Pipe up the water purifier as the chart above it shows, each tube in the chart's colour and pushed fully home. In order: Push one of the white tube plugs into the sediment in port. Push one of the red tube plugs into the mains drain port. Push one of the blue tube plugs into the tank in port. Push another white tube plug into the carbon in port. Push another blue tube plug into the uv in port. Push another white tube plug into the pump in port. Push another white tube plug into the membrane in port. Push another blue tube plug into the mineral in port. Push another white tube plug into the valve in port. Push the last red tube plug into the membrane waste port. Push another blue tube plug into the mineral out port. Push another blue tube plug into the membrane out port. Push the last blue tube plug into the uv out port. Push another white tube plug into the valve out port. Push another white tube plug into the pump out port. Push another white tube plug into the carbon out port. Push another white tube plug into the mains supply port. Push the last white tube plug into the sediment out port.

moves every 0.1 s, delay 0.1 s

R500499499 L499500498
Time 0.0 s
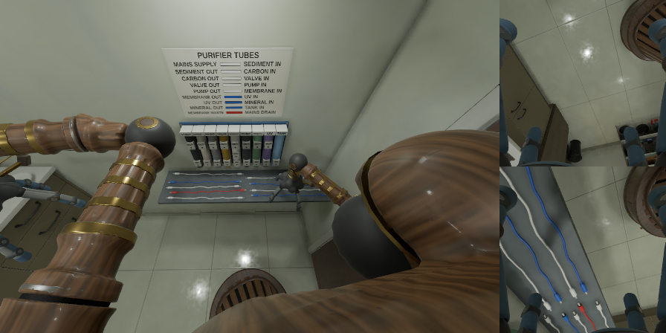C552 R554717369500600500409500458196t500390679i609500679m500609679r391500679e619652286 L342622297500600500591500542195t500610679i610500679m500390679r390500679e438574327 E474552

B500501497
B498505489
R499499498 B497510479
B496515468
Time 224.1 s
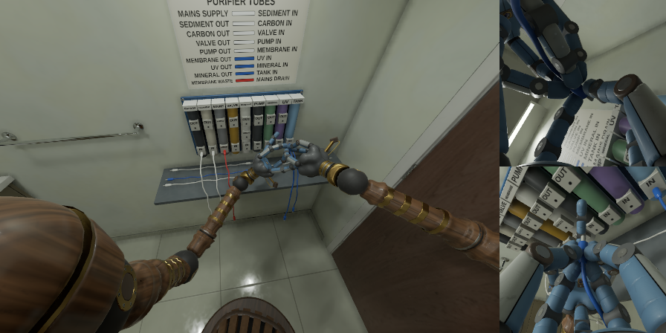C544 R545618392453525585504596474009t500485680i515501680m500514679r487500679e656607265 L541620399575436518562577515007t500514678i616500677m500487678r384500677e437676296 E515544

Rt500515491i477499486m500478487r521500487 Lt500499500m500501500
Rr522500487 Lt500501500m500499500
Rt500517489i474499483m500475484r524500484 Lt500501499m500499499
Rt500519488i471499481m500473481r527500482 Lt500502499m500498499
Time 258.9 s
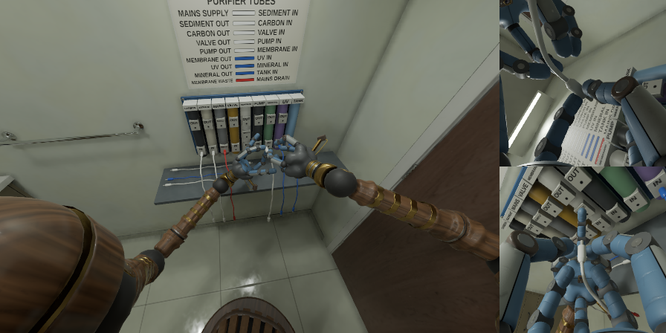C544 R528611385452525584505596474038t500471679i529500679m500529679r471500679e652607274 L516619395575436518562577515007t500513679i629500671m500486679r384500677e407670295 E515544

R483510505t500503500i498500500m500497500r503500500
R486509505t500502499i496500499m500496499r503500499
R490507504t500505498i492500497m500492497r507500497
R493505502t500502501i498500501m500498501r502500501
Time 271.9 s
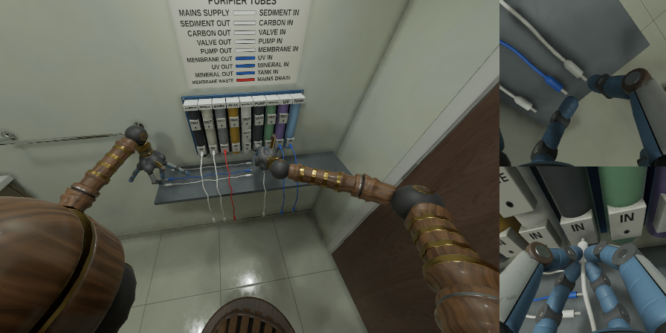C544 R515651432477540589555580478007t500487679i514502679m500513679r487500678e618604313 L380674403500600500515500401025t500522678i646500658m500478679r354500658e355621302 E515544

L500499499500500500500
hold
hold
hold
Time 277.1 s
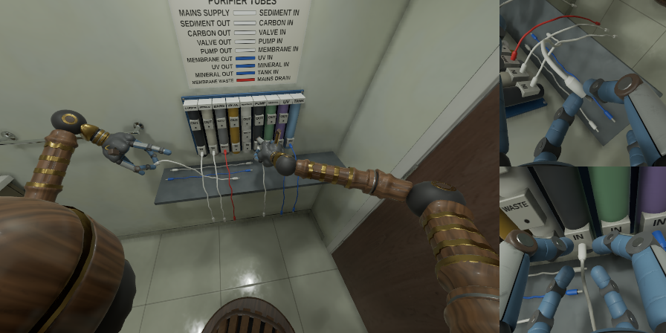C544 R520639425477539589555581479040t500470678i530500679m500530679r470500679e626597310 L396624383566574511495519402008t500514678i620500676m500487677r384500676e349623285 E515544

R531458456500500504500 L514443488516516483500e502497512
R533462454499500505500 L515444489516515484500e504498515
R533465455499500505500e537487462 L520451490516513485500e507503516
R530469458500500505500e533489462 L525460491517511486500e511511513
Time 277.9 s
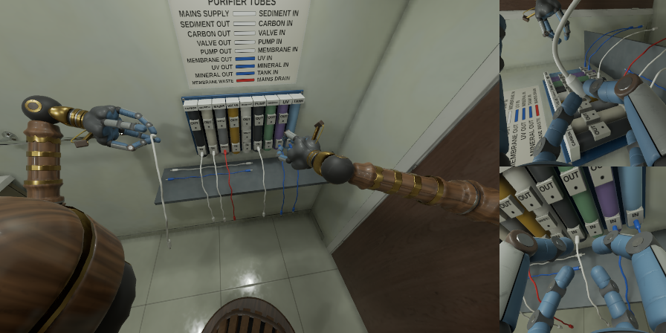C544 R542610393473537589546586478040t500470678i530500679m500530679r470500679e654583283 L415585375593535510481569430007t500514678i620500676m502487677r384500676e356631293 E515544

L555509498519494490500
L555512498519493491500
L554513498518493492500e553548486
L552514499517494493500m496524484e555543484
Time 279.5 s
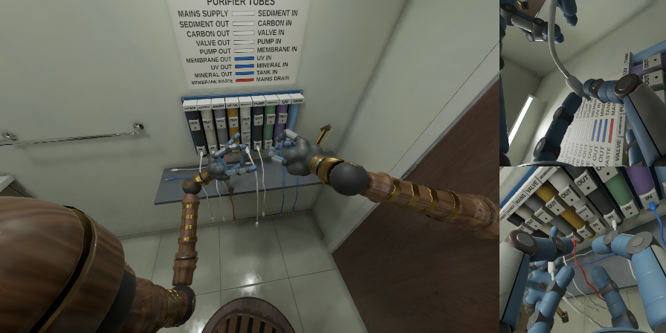C544 R528601376457531585518595475040t500470678i530500679m500530679r470500679e653594280 L496612388581447526551585513007t500514678i620500676m502487677r384500677e438682271 E515544

R476517509499498508500 L509514511504503493500t501482488m496524484
R481514507499499506500 L506507506502501496500
R488509504500500504500 L503502501500501498500e492498507
R492505502500499502500
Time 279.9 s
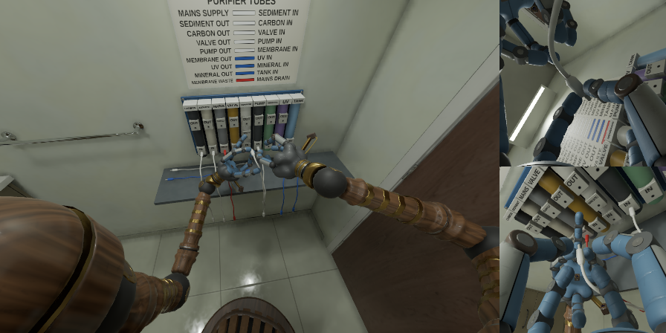C544 R517608380452528583508596472040t500470678i530500679m500530679r470500679e646608284 L501619393575436518562577515007t500514677i620500676m502487677r384500677e432680278 E515544

hold
R499500499
hold
hold
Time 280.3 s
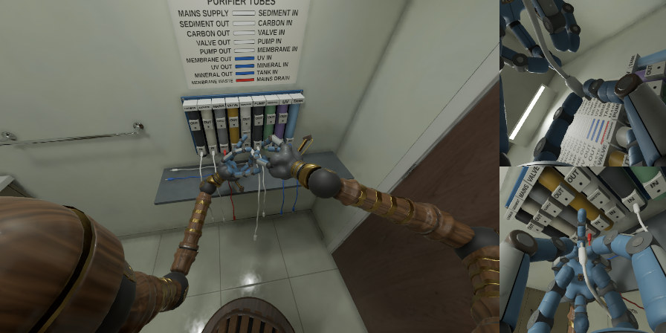C544 R515609381451527583506596472040t500470678i530500679m500530679r470500679e644611285 L501619393574436518563576514007t500514677i620500676m501487677r384500677e431680279 E515544

hold
L499499499
R499499499 Lt501482488m495524484
R498499499 L499499499
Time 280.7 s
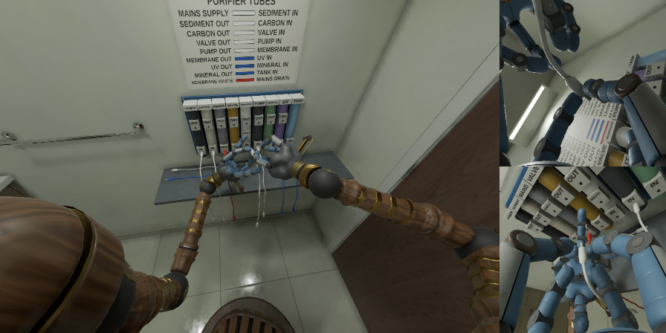C544 R515609381451527583506596472040t500470678i530500679m500530679r470500679e644611285 L501619393574436518563577514007t500514677i620500676m501487677r384500677e431680279 E515544

hold
hold
hold
Lt501482488m498524484
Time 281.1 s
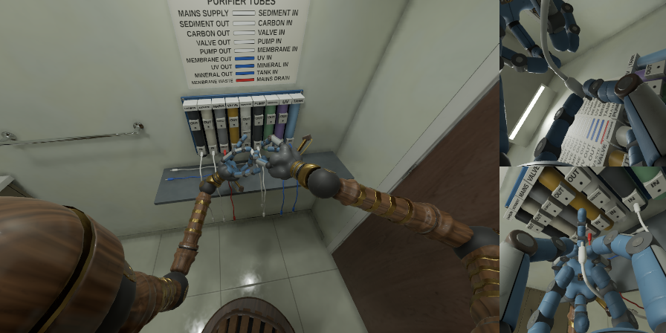C544 R515609381451527583506596472040t500470678i530500679m500530679r470500679e644611285 L500619393575436518563577514007t500514677i620500676m500487677r384500677e431680279 E515544

hold
hold
hold
hold
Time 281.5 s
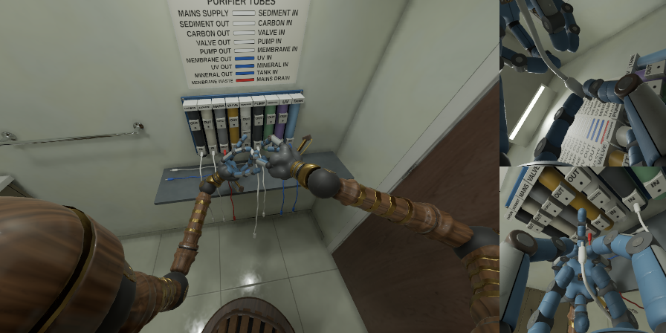C544 R515609381451527583506596472040t500470678i530500679m500530679r470500679e644611285 L500619393575436518563577514007t500514677i620500676m500487677r384500677e431680279 E515544

hold
hold
hold
hold
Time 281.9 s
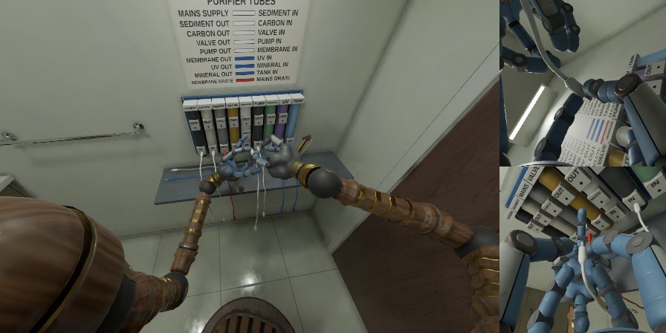C544 R515609381451527583506596472040t500470678i530500679m500530679r470500679e644611285 L500619393575436518563577514007t500514677i620500676m500487677r384500677e431680279 E515544

hold
hold
hold
hold
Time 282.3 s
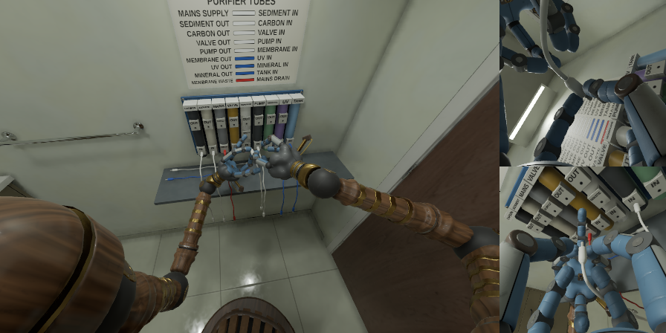C544 R515609381451527583506596472040t500470678i530500679m500530679r470500679e644611285 L500619393575436518563577514007t500514677i620500676m500487677r384500677e431680279 E515544

hold
hold
hold
hold
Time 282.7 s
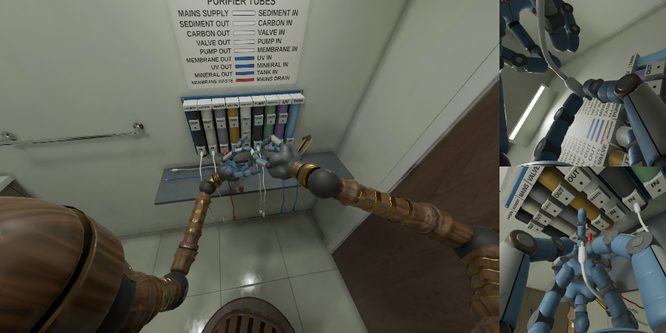C544 R515609381451527583506596472040t500470678i530500679m500530679r470500679e644611285 L500619393575436518563577514007t500514677i620500676m500487677r384500677e431680279 E515544

hold
hold
hold
hold
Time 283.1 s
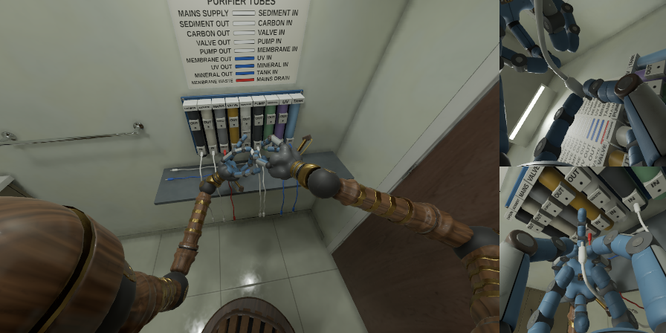C544 R515609381451527583506596472040t500470678i530500679m500530679r470500679e644611285 L500619393575436518563577514007t500514677i620500676m500487677r384500677e431680279 E515544

hold
hold
hold
hold
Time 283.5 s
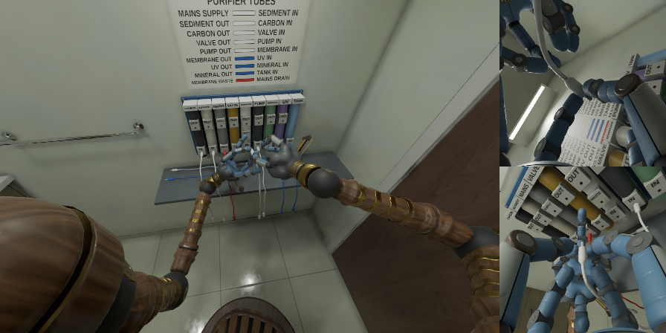C544 R515609381451527583506596472040t500470678i530500679m500530679r470500679e644611285 L500619393575436518563577514007t500514677i620500676m500487677r384500677e431680279 E515544

hold
hold
Lm499523485
hold
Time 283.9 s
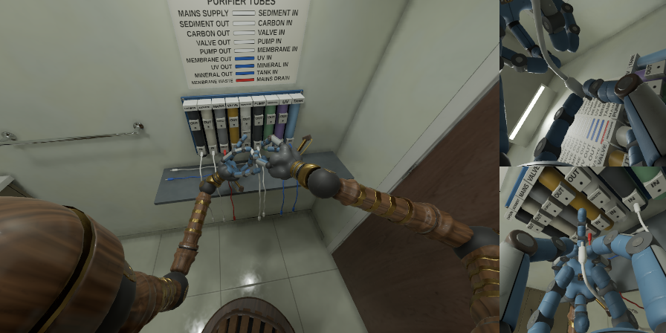C544 R515609381451527583506596472040t500470678i530500679m500530679r470500679e644611285 L500619393575436518563577514007t500514677i620500676m500487677r384500677e431680279 E515544

hold
hold
hold
hold
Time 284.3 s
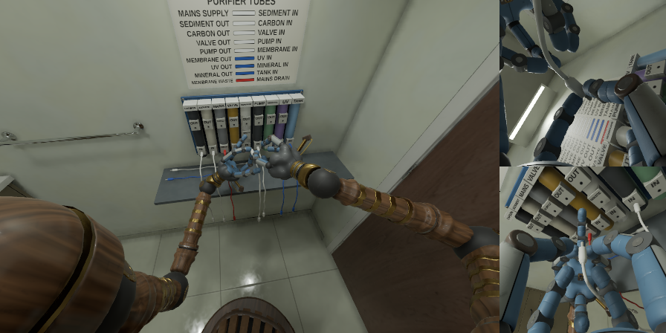C544 R515609381451527583506596472040t500470678i530500679m500530679r470500679e644611285 L500619393575436518563577514007t500514677i620500676m501487677r384500677e431680279 E515544

hold
hold
hold
hold
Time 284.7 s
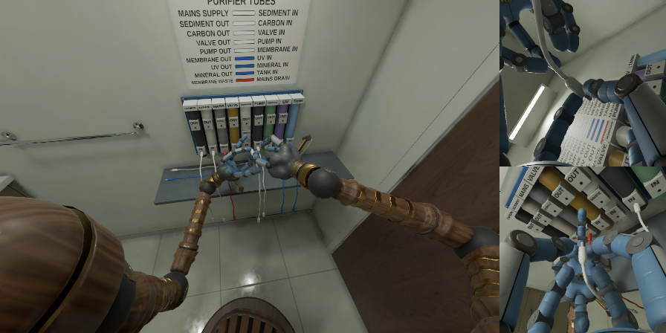C544 R515609381451527583506596472040t500470678i530500679m500530679r470500679e644611285 L500619393575436518563577514007t500514677i620500676m501487677r384500677e431680279 E515544

hold
hold
hold
hold
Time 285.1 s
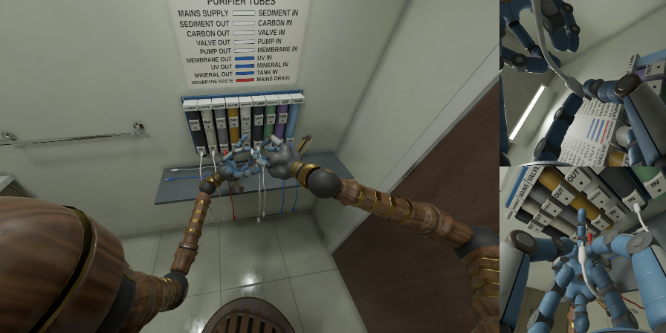C544 R515609381451527583506596472040t500470678i530500679m500530679r470500679e644611285 L500619393575436518563577514007t500514677i620500676m501487677r384500677e431680279 E515544

hold
hold
hold
hold
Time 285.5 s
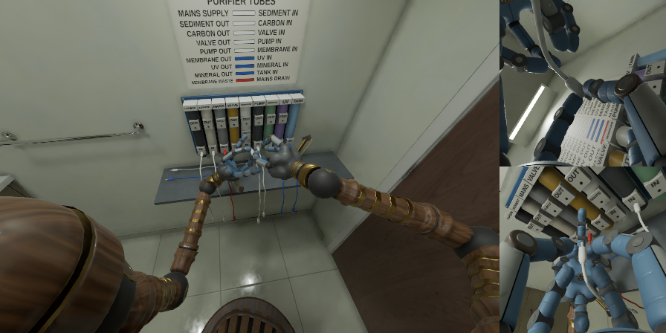C544 R515609381451527583506596472040t500470678i530500679m500530679r470500679e644611285 L500619393575436518563577514007t500514677i620500676m501487677r384500677e431680279 E515544

hold
hold
hold
hold
hold
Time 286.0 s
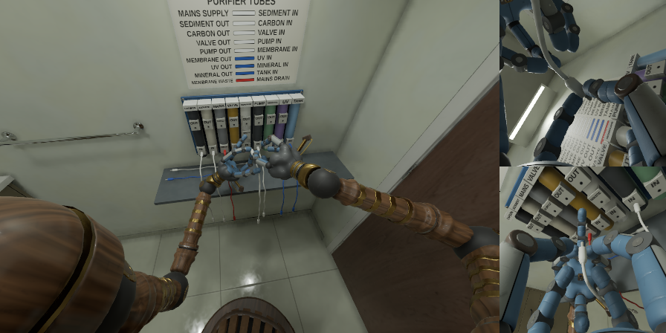C544 R515609381451527583506596472040t500470678i530500679m500530679r470500679e644611285 L500619393575436518563577514007t500514677i620500676m501487677r384500677e431680279 E515544

hold
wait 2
R495503501502501501500
R490507503503501501500t500502500i497500500m500498500r503500500
R485512504503501501500t500501500i498500499m500498499r502500499
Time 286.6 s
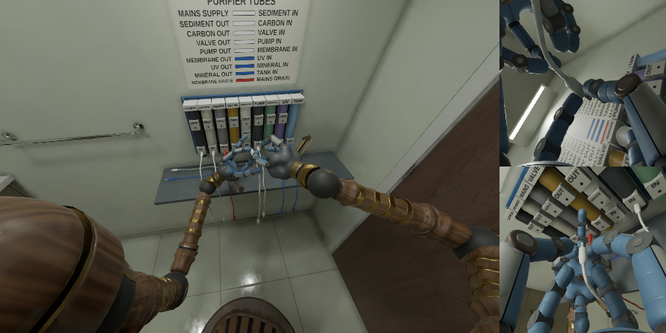C544 R514610382451526583505596473040t500470678i530500679m500530679r470500679e643613285 L500619393575436518563577514007t500514677i620500676m501487677r384500677e431680279 E515544

R483513506503501502500t500504498i493500497m500493497r507500497
R484512506503501501500t500500501i500499500m500500501r500500501
R486510505t500502499i496500499m500497499r504500499
R490507504t500505498i492500497m500492497r508500497
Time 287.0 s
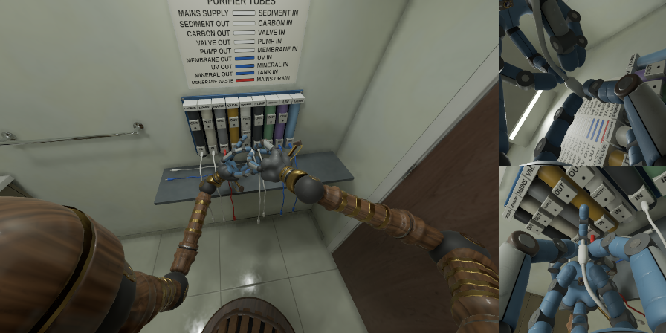C544 R507615384452521585504597478033t500473678i525500677m500526677r474500677e636622287 L500619393575436518563577514007t500514677i620500676m501487677r384500677e431680279 E515544

R493504503t500503501i498500501m500497501r503500501
R497502501t500501502i500500502r501500502 L500499498
R499500499t500501501i500500502m500500502r500500502
Rt500505500i497500501m500496500r504500500
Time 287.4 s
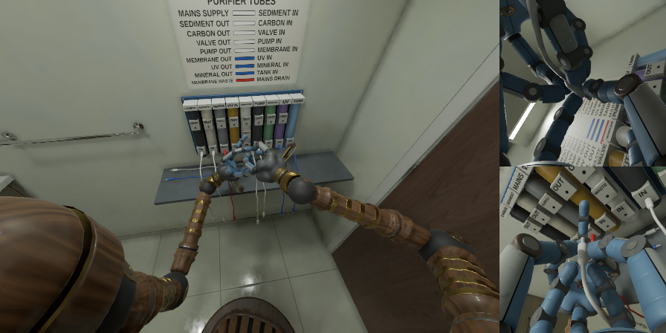C544 R504618386452521585504597478028t500476679i523500678m500523678r477500678e632625289 L500619393574436518563577514007t500514677i620500676m501487677r384500677e431680279 E515544

Ri496500500m500495500r505500500
Rt500504500i495500500m500495500r505500500
Rt500505500i495500500m500495500r505500500
Ri495500500m500495500r505500500
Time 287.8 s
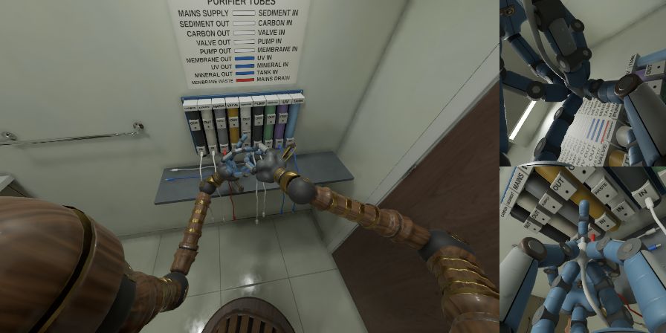C544 R504618386452521585504597478018t500481679i519500679m500519679r482500679e632625289 L500619393574436518563577514007t500514677i620500676m501487677r384500677e431680279 E515544

Rt500505500i495500500m500495500r505500500
Rt500502499i497500499m500497499r503500499
Rt500506497i491500495m500491495r509500495
Rt500511494i485500491m500485491r515500491
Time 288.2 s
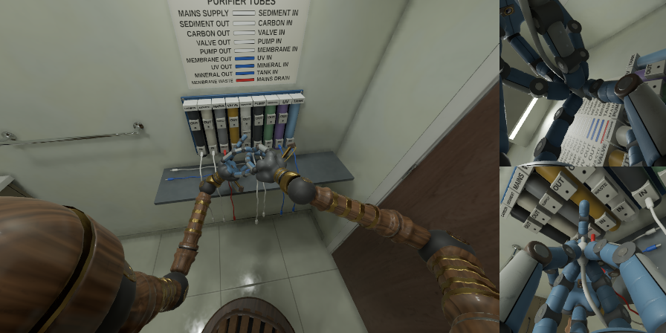C544 R504618386452521585504597478012t500484680i517500680m500516680r484500680e632625289 L500619393574436518563577514007t500514677i620500676m500487677r384500677e431680279 E515544

Rt500512493i482500490m500483490r517500490
Rt500512494
Ri483500491m500484491
hold
hold
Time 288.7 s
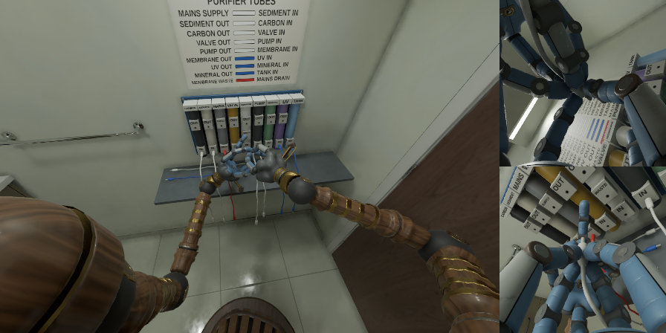C544 R504618386452521585504597478010t500485679i515500679m500515679r486500679e632625289 L500619393575436518563577514007t500514677i620500676m500487677r384500677e431680279 E515544

hold
Rt500512493i482500490m500482490r518500490 Lt501484490m498520488
Rt500518489i473500483m500474483r527500483 Lt500493496m499509495
Rt500520487i470500480m500470480r530500480 Lt500501500m500500499
Rt500520487 Lt500501500m500499500
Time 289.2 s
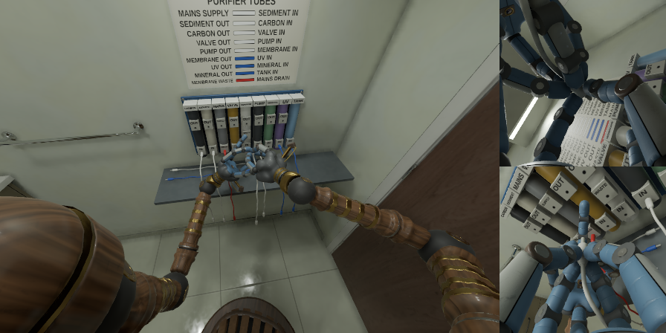C544 R504618386452521585504597478009t500486679i515500679m500514679r486500679e632625289 L500619393575436518563577514009t500515678i620500676m501486678r384500677e431680279 E515544

Rt500520487 Lt500501500m500499500
Lt500502500m500498500
Lt500503499m500496499
Lt500504499
Lt500502500i506500497m500496500r493500497
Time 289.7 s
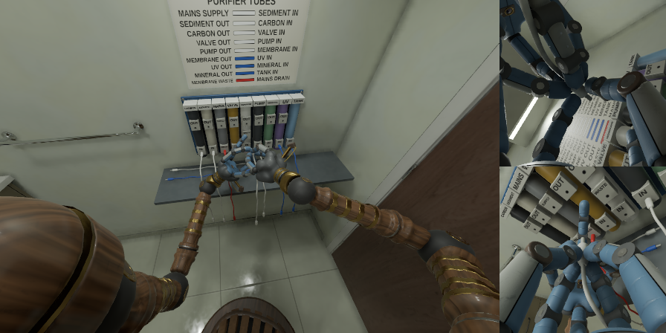C544 R504618386452521585504597478009t500486679i515500679m500514679r486500679e632625289 L500619393574436518563577514015t500518678i620500676m501484677r384500677e431680279 E515544

Lt500502501i514500491m500497501r483500491
Li518500488m499497502r481500489
Lt500502501i516500489r484500489
Li511500491r486500489
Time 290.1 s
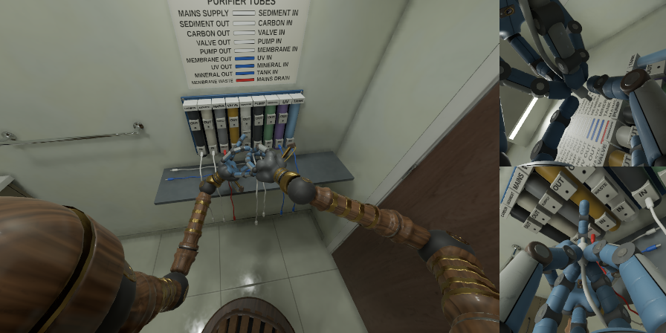C544 R504618386452521585504597478009t500486679i515500679m500514679r486500679e632625289 L500619393574436518563577514022t500521678i633500668m500479678r370500670e431680279 E515544

L498501498i506500495r490500492
L495503498i505500496r493500495
L488506496
L480509493i503500497r499500499
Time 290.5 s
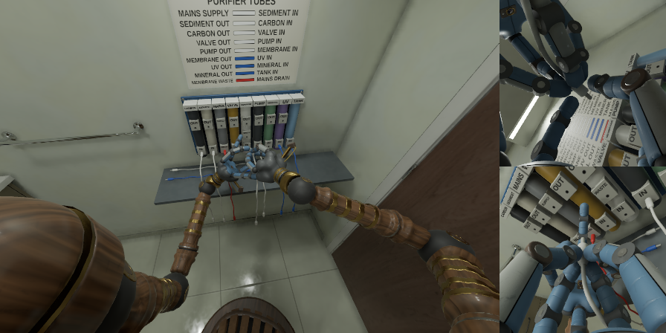C544 R504618386452521585504597478009t500486679i515500679m500514679r486500679e632625289 L499620393574436518563577514024t500522678i643500660m500478679r355500659e431680278 E515544

R500501501500500499500 L467509491499500502500i503500497
R499504503500501498500 L454507489496500505500
R498510509500501494500e495497508 L443503488491501510500i504500496
R497516515501501490500e493491514 L436500488486503515500
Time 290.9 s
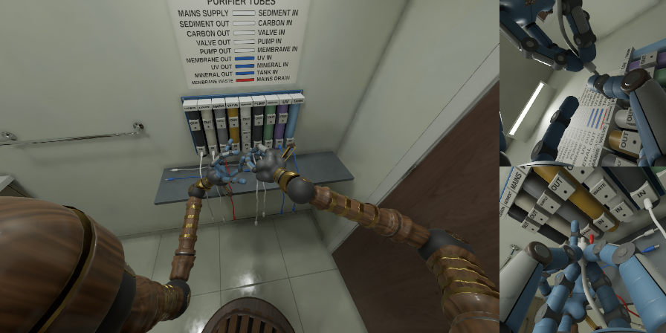C544 R504619387453522585505597478009t500486679i515500679m500514679r486500679e632624290 L485624390577439520560579512024t500522678i643500660m500478679r355500658e435682272 E515544

R496522521501502487500 L432498490482504520500
R495528526501502484500 L432497491479504524500
R495529527502502483500 L435497492479503524500
R495527525502502484500 L440497493480503523500
